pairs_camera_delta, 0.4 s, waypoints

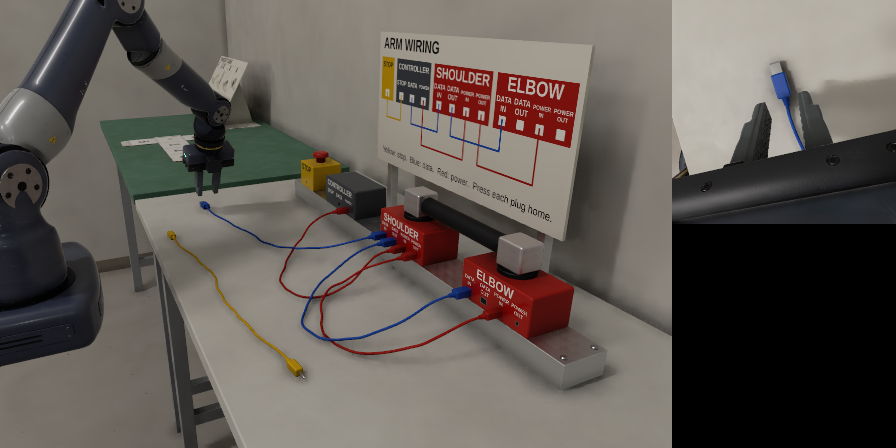R -317 -86 1374, -18 77 61, 86 -18 48, 29. Base. Camera 467, 0 -93 -36

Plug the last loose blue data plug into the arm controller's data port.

position x=-10 y=+33 z=+28 rotation rx=+0.3 ry=-1.0 rz=-0.2 | base forward=+0 left=+0 turn_left=+0.0
